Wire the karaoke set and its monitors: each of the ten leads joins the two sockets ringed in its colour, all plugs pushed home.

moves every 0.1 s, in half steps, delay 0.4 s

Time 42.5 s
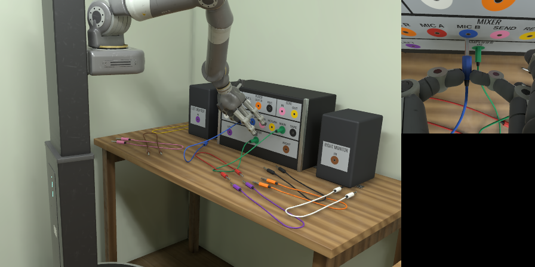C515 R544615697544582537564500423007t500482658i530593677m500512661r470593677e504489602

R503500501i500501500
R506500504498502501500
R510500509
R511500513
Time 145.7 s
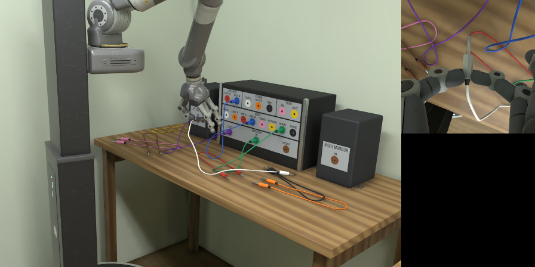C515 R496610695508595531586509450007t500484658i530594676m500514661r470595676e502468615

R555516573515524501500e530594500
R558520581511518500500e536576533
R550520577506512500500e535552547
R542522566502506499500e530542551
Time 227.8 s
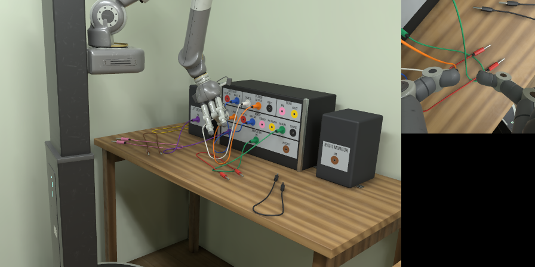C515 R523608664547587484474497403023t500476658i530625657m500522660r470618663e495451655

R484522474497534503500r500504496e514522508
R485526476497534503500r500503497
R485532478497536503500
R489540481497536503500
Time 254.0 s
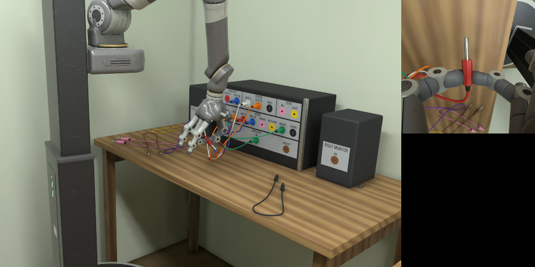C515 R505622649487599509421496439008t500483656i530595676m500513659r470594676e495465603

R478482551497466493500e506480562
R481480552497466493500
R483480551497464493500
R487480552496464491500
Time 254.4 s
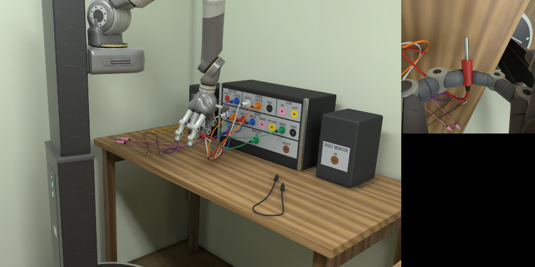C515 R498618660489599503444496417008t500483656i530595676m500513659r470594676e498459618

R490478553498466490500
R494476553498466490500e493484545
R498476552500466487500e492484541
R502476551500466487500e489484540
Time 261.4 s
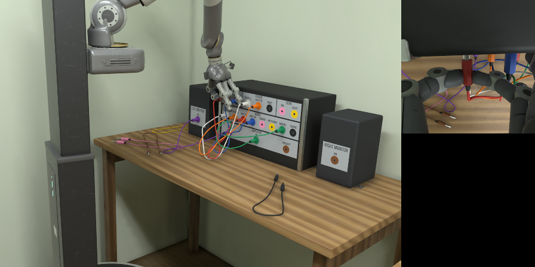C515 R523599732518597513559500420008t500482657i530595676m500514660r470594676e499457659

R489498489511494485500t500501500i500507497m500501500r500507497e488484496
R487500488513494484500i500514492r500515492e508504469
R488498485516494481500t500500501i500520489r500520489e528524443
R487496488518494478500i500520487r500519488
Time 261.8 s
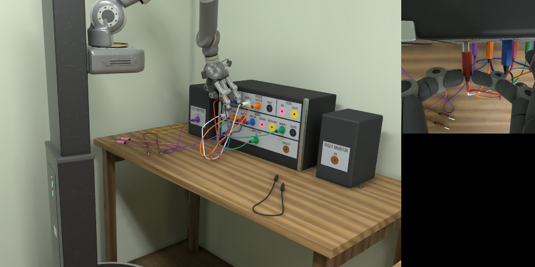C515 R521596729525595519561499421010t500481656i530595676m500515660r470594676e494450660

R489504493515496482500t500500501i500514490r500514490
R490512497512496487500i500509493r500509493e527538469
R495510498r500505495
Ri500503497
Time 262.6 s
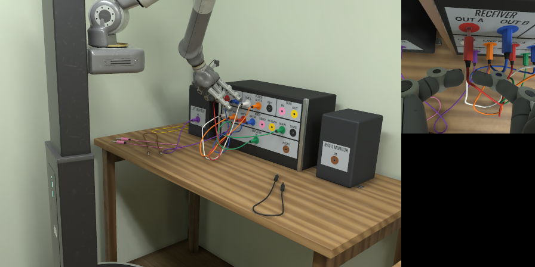C515 R517598726541584536566500425011t500482657i530624658m500516660r470621660e502459646

hold
Rt500504500m500495500
Rt500504500m500495500
hold
Rt500504500m500495500
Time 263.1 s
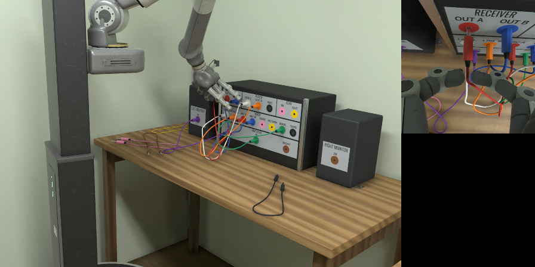C515 R517598726541584536566500425006t500484657i530624657m500514660r470622660e502459646

R506500504t500504500m500494500
R512500510t500500499m500499499
R519498516502500499500t500508495i500497503m500487492r500500499
R522498519t500515490i500494505m500476483r500497503
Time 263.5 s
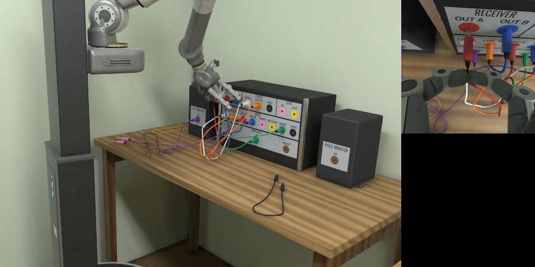C515 R517598726541584536566500425000t500488658i530624657m500509660r470623659e502459646

R526500522t500521485i500493506m500468474r500493505
R526500524i500492506r500492506
R522498518t500520486i500492506r500492506
Ri500492506r500492505
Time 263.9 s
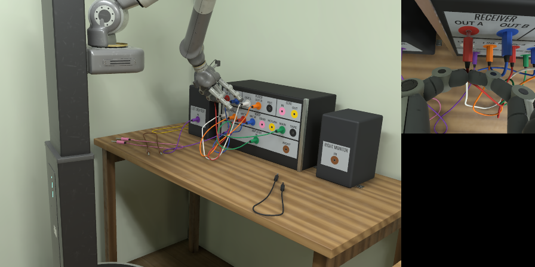C515 R518598728541584536566500425000t500488658i530623658m500509661r470621660e502459647

Ri500492505m500468475r500492505
Ri500492505r500492505
R518500513i500494504r500493504
R511500507t500513490i500498501m500476482r500499500
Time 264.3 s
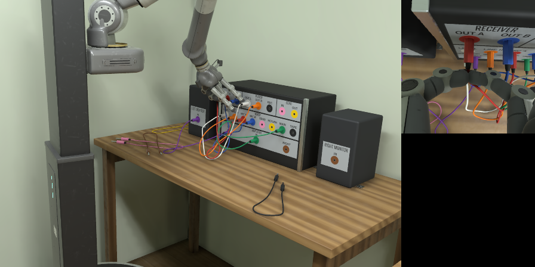C515 R520598730540584536566501425000t500489657i530614666m500508660r470612667e502459649

R503500501t500499498i500506496m500495494r500513491
R499502498t500488502i500511492m500510499r500516489
R497500499t500487501i500511492m500514500r500516489
R484490487t500488501i500511491m500515502r500511491
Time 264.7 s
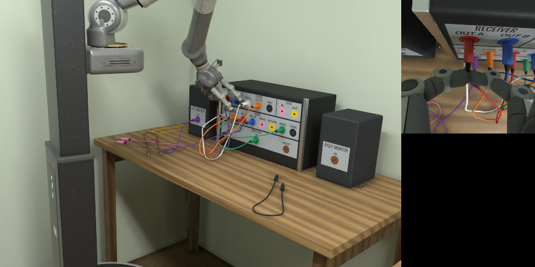C515 R520598730541584536566500425000t500489657i530609669m500508660r470603672e502459649

R468478471498500501500t500494500m500507501r500507494
R455468449495502504500t500498500e469454473
R451464431492504507500m500499500r500505496e456438467
R470472419489504511500e445430474
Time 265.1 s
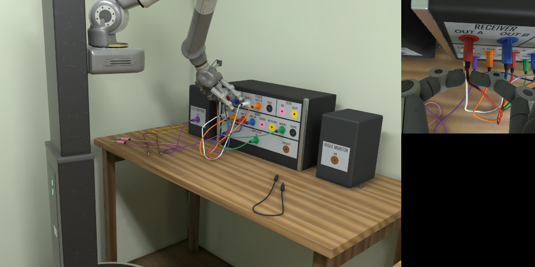C515 R520598729541584536566500425011t500481658i530617663m500515659r470618663e502459648

R496488414484502515500r500503497e443436485
R523508412484498515500t500501500e459456488
R543522415485492512500e480480486
R551532415489484506500e502506465
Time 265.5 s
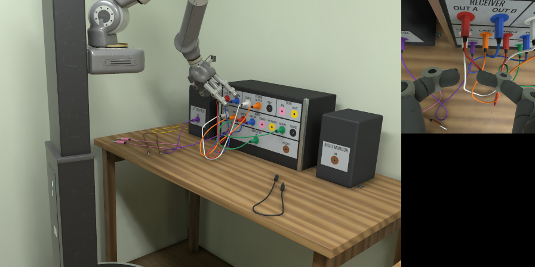C515 R511591719540586533565499424024t500476658i530624657m500522660r470622659e495449643

R554538416494478500500e517524442
R551542415499476496500e526540420
R553544418502476495500e524550405
R553546420504478494500e518558401
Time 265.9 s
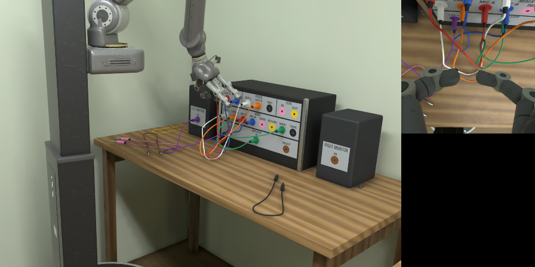C515 R514592699531592524566497425022t500476658i530624657m500522660r470625657e487440638

R553548420504480494500e510562402
R555548424504484494500
R555548426506488493500
R555550426506490493500
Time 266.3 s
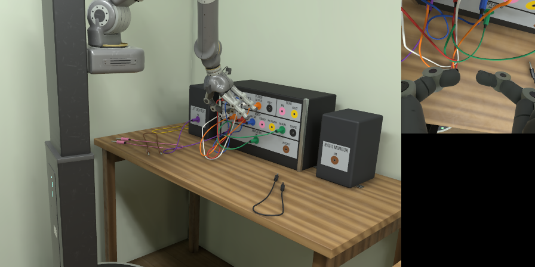C515 R526601681528592528579495439022t500476658i530624657m500522660r470625657e492449622

R555550424504490494500
R555548426502492495500
R555548426503494497500
R557548425503494497500
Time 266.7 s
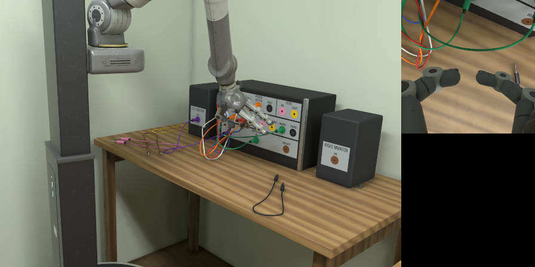C515 R540614662527589536587493451022t500476658i530625657m500522660r470625657e493467597

R557546425502494495500
R557546425500494496500
R555542426500494496500
R545532438499494496500
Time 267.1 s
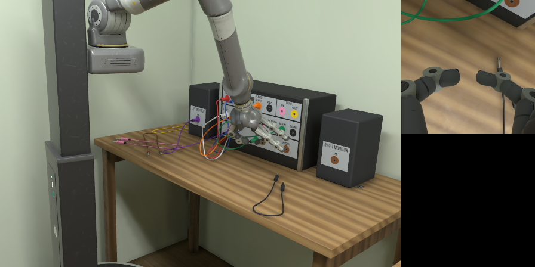C515 R551623647527588539589492456022t500476658i530625657m500522660r470625657e493477589

R535522451497496497500
R520510473497498499500
hold
hold
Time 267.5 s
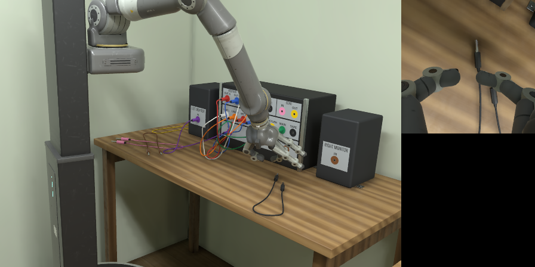C515 R565635629527586542592490462022t500476658i530625657m500522660r470625657e493495582

hold
R507520519
R514540537500502500500
R516552548
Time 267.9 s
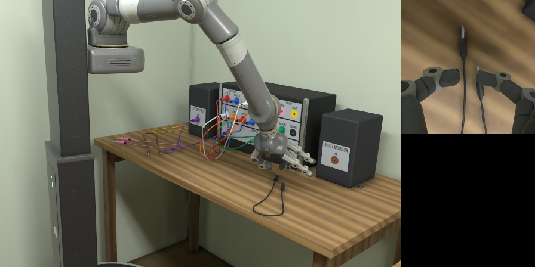C515 R569637624527587542593489464022t500476658i530625657m500522660r470625657e493497582

R515554541499502498500
R507548525
R504536509
R501518502
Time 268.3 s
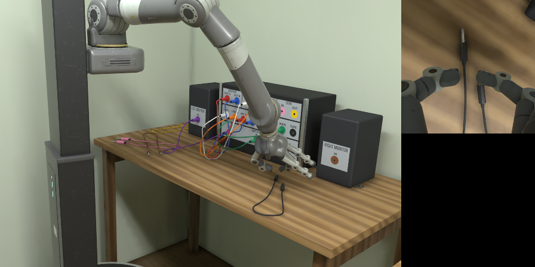C515 R570641628527587542592489463022t500476658i530625657m500522660r470625657e496501584

hold
R500506500
Rt500498502
Rt500502502m500496500
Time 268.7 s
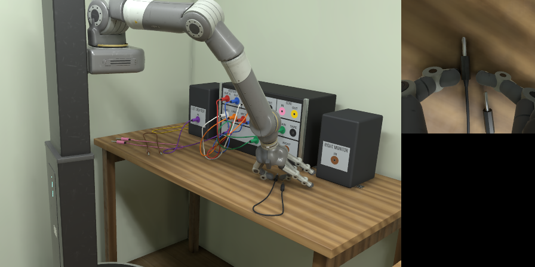C515 R572651634528587542592489462021t500477657i530625657m500522660r470625657e499510588

Rt500503501m500495500
Rt500503501m500495500
Rt500503501m500495500
Rm500495500
Rt500502501m500495500
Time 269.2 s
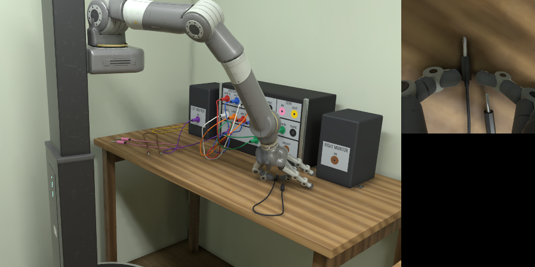C515 R572652634528587541592489462020t500478657i530625657m500521660r470625657e499510588

Rt500498501m500499500
Rt500505497i500496503m500489493r500496504
Rt500513493i500494505m500478485r500493506
Rt500518489i500492506m500472479r500493506
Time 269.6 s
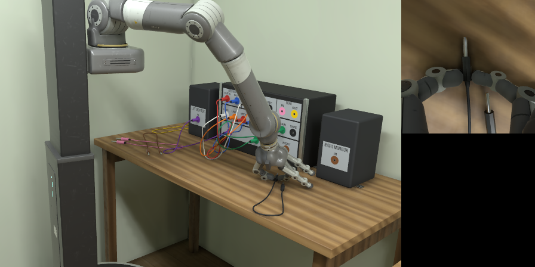C515 R572652634528587541592489462011t500481657i530625657m500515660r470625657e499510588

Ri500492506r500492506
Rt500520489i500492506m500471480r500492506
Ri500492505r500492506
Ri500492505r500492506
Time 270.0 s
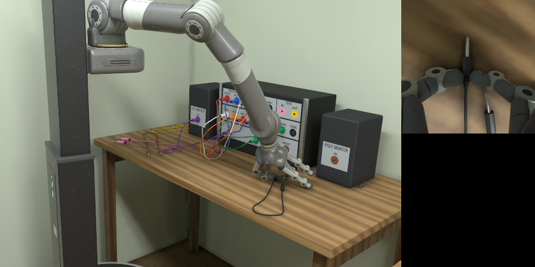C515 R572652634528587541592489462008t500481656i530621659m500512659r470622660e499510588

Ri500492505m500470478r500492505
R500502500
R498486501501502502500t500519488i500493504r500492505
R497462503i500493504r500492505
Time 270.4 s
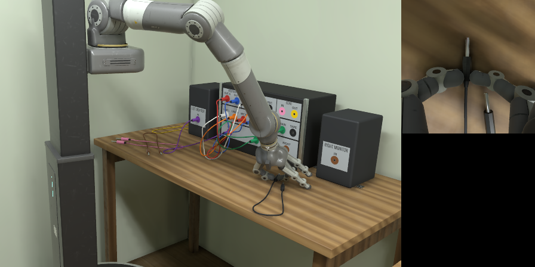C515 R572652634528587541592488462007t500482657i530612666m500512660r470616664e499510588

R498430505501502502500t500518488i500493504m500472479r500492505
R496410508501504502500t500515491i500492504m500476484r500492505
R493404515501508504500t500512493i500491504m500481488r500492505
R489406523501512504500i500494503r500491504
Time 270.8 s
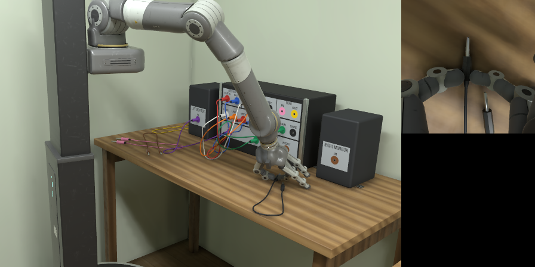C515 R572650634529587541592488462007t500482657i530603672m500512660r470611667e499509588

R485410533501516504500t500514492i500499501m500478486r500495502
R478416543502518506500t500516490i500502499m500475483r500497501
R475422552503520507500t500518488m500473480r500498501
R471428558502520506500t500519487i500502499m500470478
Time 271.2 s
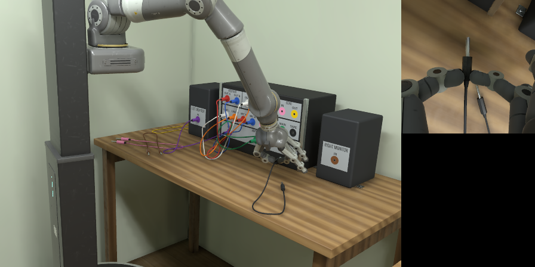C515 R571630636529587539589489457007t500482657i530592677m500512660r470600674e497486590

R468434563504520505500
R466436568506520504500t500521486m500468477
R465440571506520504500
R465446573504520505500
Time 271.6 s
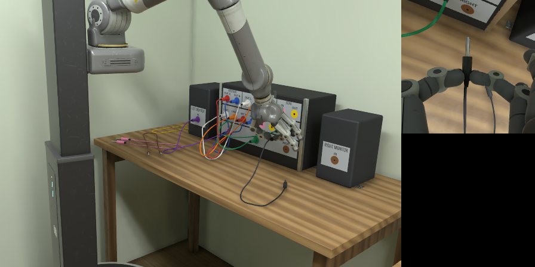C515 R567613645532588536583493445007t500482658i530593677m500512660r470595676e495470597

R474454580503518503500
R488466581503514501500
R503486570501508502500
R511504551501504502500
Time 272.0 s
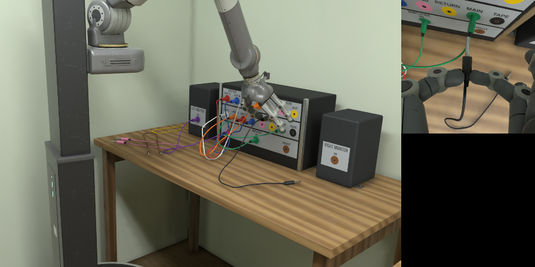C515 R558597661535587533572498431007t500482658i530594676m500512661r470594677e490452610

R513522534
R510534515t500520487m500470478
R504526505t500517490i500496501m500474483r500497501
Rt500514492i500493503m500479487r500494502
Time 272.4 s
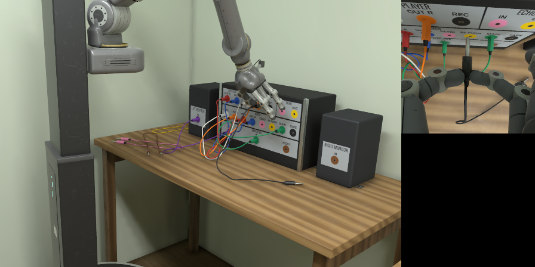C515 R557592678537588531565500424007t500482658i530594676m500512661r470594677e491448623

Rt500511494i500496502m500484491r500496502
Ri500501500r500499500
Rt500511493i500503499r500503499
hold
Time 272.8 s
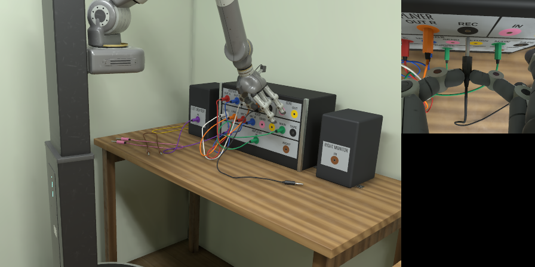C515 R558597681537588531565500424007t500482658i530593677m500512661r470593677e495452624

Ri500503499r500503499
hold
R501500502497500503500
R501500504496500506500
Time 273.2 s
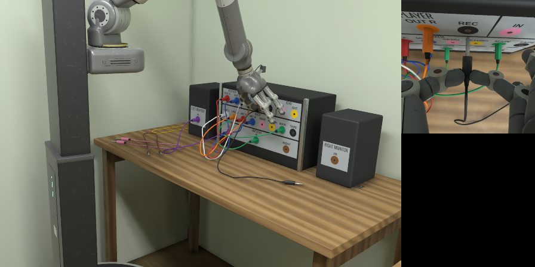C515 R558597681537587531565500424007t500482658i530591678m500512661r470590678e495452623

R502498506494500507500t500512492i500501499m500482489r500502499
R501498504494500507500t500511493m500484490
R509498507t500512492m500482489
R513500512499500503500t500511493m500484490
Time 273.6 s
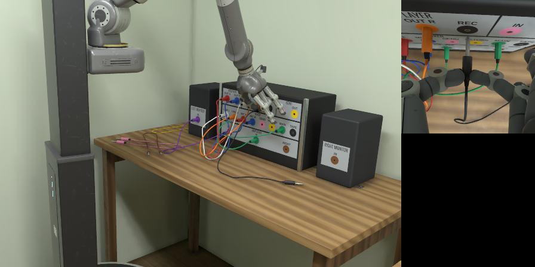C515 R558597681536588530565500424007t500482658i530594677m500512661r470593677e495452626

R512500508
hold
hold
hold
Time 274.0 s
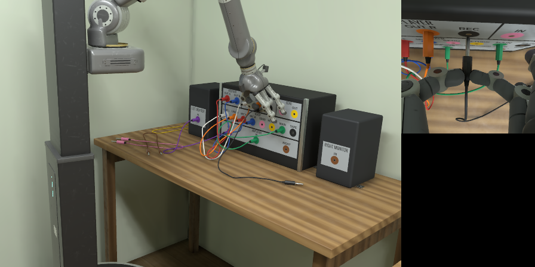C515 R560597683532590528565500424007t500482658i530594676m500512661r470594676e495449636

hold
hold
hold
R510498509
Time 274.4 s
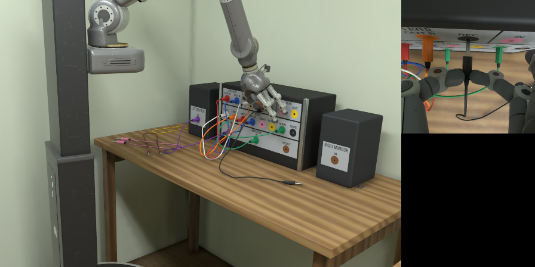C515 R561597683532591528565500424007t500482658i530594676m500512661r470595676e495449639

R519498516
R513500512
Rt500512492m500482489
Rt500514491m500479487
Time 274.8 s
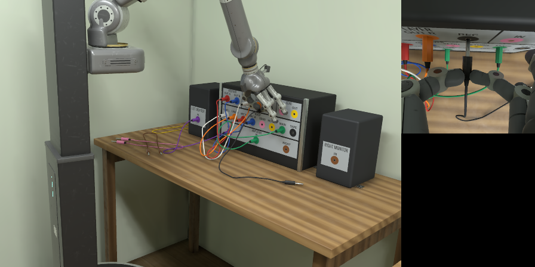C515 R561597684532591528565500424007t500482658i530594676m500512661r470595676e495449639

Rt500516489m500476484
Rt500515490i500499500m500477485r500499500
Rt500517489m500475483
R504498505497500503500t500518487m500472480
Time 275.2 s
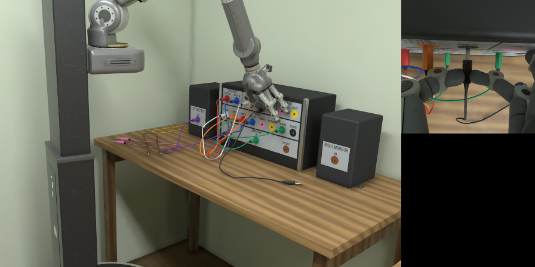C515 R563597685532591528565500424007t500482658i530594676m500513661r470595676e495450642

R507498506493500505500t500520486i500501500m500469478r500501500
R507498508493500505500t500518487m500472480
R505500509496500506500t500520486m500469478
R507502506t500521485m500468476
R505504502499500498500
R505502502502498495500
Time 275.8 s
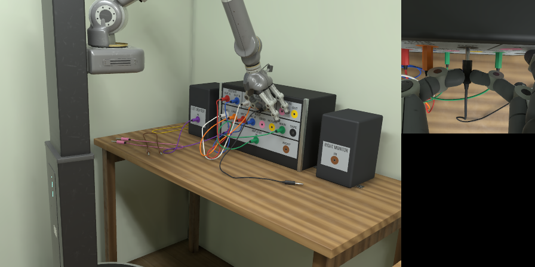C515 R563596686530592525565500424007t500483658i530594676m500513661r470594676e494449650

R504500500505498496500
hold
R503500503500498500500
R504500505
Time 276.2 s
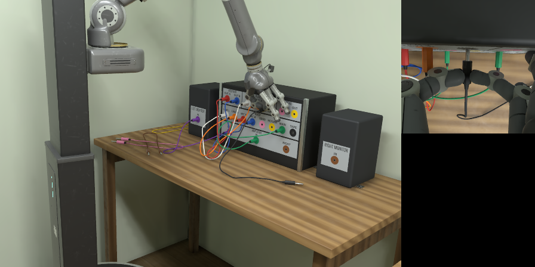C515 R563597686529593524564499423007t500483658i530594676m500513661r470595676e495449650

hold
hold
R500500500500500500500
hold
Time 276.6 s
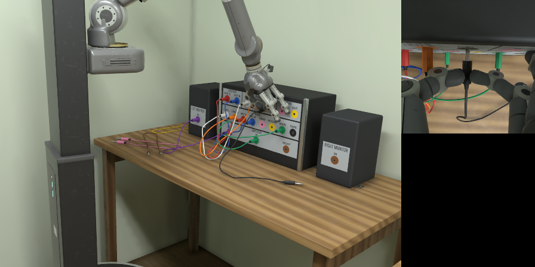C515 R563597686530592525565500424007t500483658i530594676m500513661r470595676e495449649

hold
hold
Rt500513491m500479487
Rt500502499m500496499
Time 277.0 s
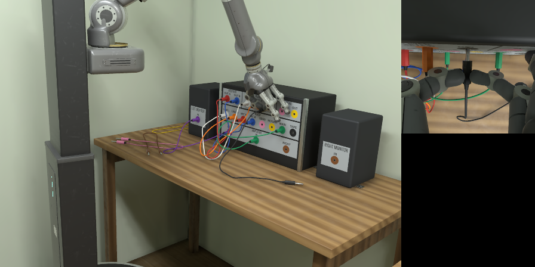C515 R563597686530592525564500423007t500483658i530594676m500513661r470595676e495449649

Rt500499500m500501500
Rt500497500m500503500
Rt500496500m500504500
Rt500498500
hold
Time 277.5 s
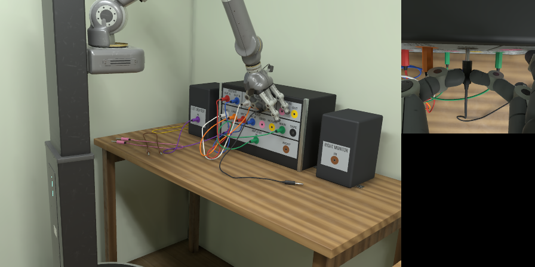C515 R563597686530592525564500423007t500482658i530594676m500512662r470595676e495449649

hold
R499498496
R490490491503498497500
R481490484504498494500
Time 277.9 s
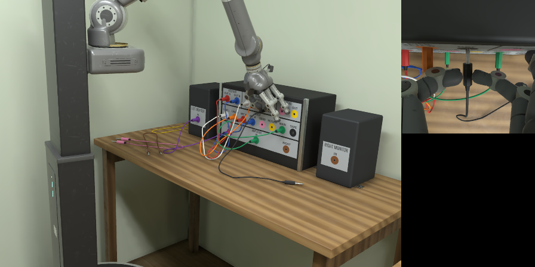C515 R563597686530592525564500423013t500480658i530594676m500516662r470595676e495449649

R478496481507498491500t500501500i500511494m500501499r500511494
R482502485509498490500t500502500i500519489r500519490
R486504486511498489500i500520488m500500499r500520488
R485508489511498489500i500518488r500515489
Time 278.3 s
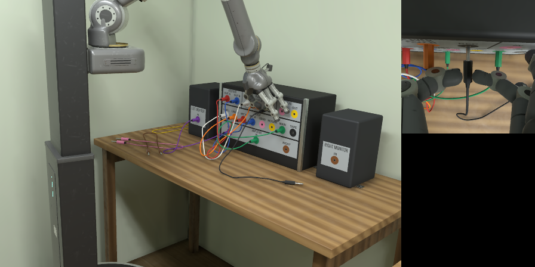C515 R562595685531591527565500424014t500480658i530594676m500516662r470595676e494448645

R487514488509500490500i500512491r500510492e502544408
R490512491506500493500i500508494r500511490e502536437
Rr500509492e501520468
R500502500502500499500i500502498r500505496e500506489
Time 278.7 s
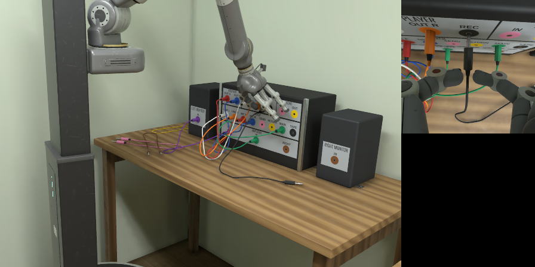C515 R558596681538587532566500425013t500481658i530614666m500517661r470614666e494451624

Rr500503497e499502498
Rr500505496
hold
Rr500502498
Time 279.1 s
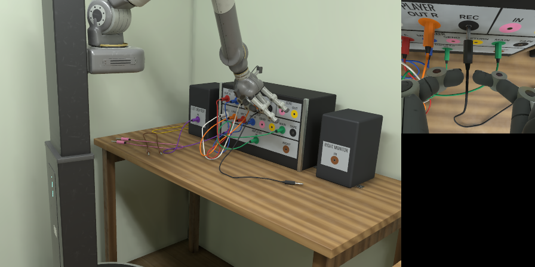C515 R557598680541584535566500425012t500481658i530624657m500517661r470620661e495458610

hold
R497502499
R494506496
R494506496
R497502497
